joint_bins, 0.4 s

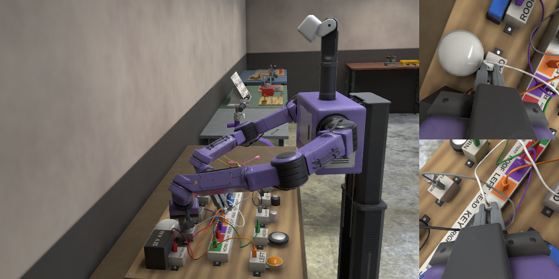R joints 66 5 102 64 -49 -87 -50, 462 140 70, -38 57 -72, 83 56 1, 12. L joints 84 50 81 72 -40 -76 -51, 598 254 69, 5 -47 -88, -100 -8 -1, 12. Torso joints 744. Base. Camera 484 1489 749, 1 -96 -29, -100 0 -4

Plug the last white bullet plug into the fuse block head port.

131 130 127 133 130 128 132 0 129 129 128 131 127 128 129 0 129 128 128 128
